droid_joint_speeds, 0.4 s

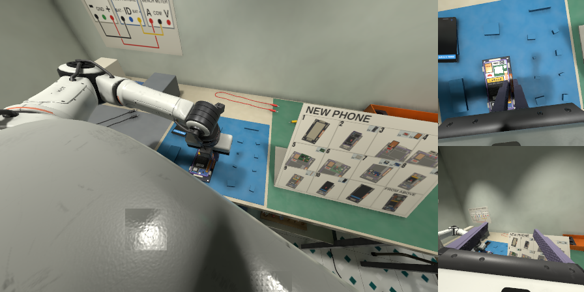R joints 10 46 65 137 -61 84 17, 314 -279 470, 69 72 -7, 67 -67 -31, 128. L joints 70 59 -89 135 -122 88 98, 364 231 49, 22 9 -97, 35 -94 0, 14. Torso joints 386. Base. Head 35 53. Camera 130 42 523, 49 34 -80, 58 -82 0

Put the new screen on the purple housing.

[0.00, 0.00, 0.00, 0.00, 0.00, 0.00, 0.00, 0.00, 0.01, 0.01, 0.02, 0.01, 0.03, 0.01, -0.01, 0.89, 0.000, 0.000, 0.000, 0.000, 0.00, 0.00]
